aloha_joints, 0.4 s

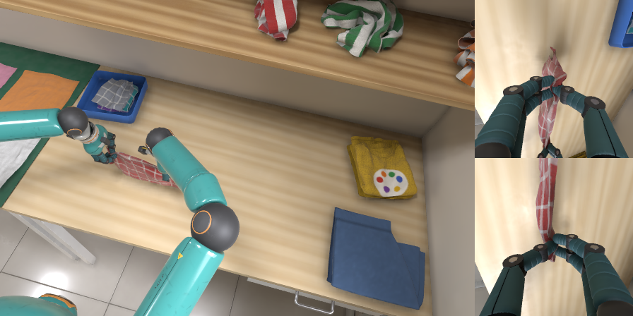R joints 141 54 -114 87 113 -61 51, 615 -120 925, 22 7 -97, 98 3 22, 0, tips 0 -5 142, 12 7 144, -12 7 145. L joints 135 52 -103 85 104 -67 -121, 618 85 927, 24 -6 -97, 97 1 24, 0, tips 0 5 142, 12 -6 144, -12 -6 144. Torso joints 380. Base. Camera 141 -401 1842, 53 8 -84, 25 -97 6
[2.363, 0.901, -1.792, 1.488, 1.820, -1.164, -2.108, 0.00, 0.000, 0.005, 0.142, 0.012, -0.006, 0.144, -0.012, -0.006, 0.144, 2.466, 0.951, -1.991, 1.513, 1.968, -1.064, 0.883, 0.00, 0.000, -0.005, 0.142, 0.012, 0.007, 0.144, -0.012, 0.007, 0.145, 0.380, 0.000, 0.000, 0.000]

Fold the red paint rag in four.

[2.371, 0.913, -1.799, 1.473, 1.753, -1.105, -2.090, 0.00, 0.000, -0.015, 0.129, 0.012, 0.011, 0.136, -0.012, 0.011, 0.135, 2.455, 0.948, -1.976, 1.469, 1.909, -1.001, 0.858, 0.00, 0.000, 0.015, 0.129, 0.012, -0.010, 0.135, -0.012, -0.010, 0.136, 0.380, 0.000, 0.000, 0.000]
